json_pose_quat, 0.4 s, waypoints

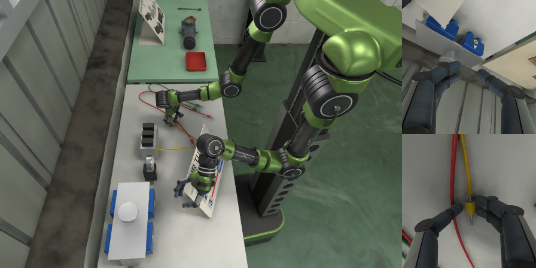R 452 -340 868, 6 2 -100, 81 59 6, 19, tips 0 -18 145, 12 18 146, -12 18 146. L 501 260 1139, 61 10 -79, -32 94 -13, 27, tips 0 22 146, 12 -21 147, -12 -21 147. Base. Camera 563 662 2057, -17 -59 -79, -97 23 4
{"right": {"position": [0.452, -0.340, 0.868], "rotation": [0.023, 0.453, 0.891, 0.020], "gripper": 0.019, "thumb": [0.000, -0.018, 0.145], "index": [0.012, 0.018, 0.146], "middle": [-0.012, 0.018, 0.146]}, "left": {"position": [0.501, 0.260, 1.139], "rotation": [0.326, -0.176, 0.929, -0.010], "gripper": 0.027, "thumb": [0.000, 0.022, 0.146], "index": [0.012, -0.021, 0.147], "middle": [-0.012, -0.021, 0.147]}, "base": [0.000, 0.000, 0.000]}

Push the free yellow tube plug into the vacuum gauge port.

{"right": {"position": [0.453, -0.339, 0.866], "rotation": [0.024, 0.453, 0.891, 0.023], "gripper": 0.007, "thumb": [0.000, -0.014, 0.145], "index": [0.012, 0.014, 0.146], "middle": [-0.012, 0.012, 0.146]}, "left": {"position": [0.502, 0.260, 1.139], "thumb": [0.000, 0.023, 0.146], "index": [0.012, -0.022, 0.147], "middle": [-0.012, -0.022, 0.147]}}
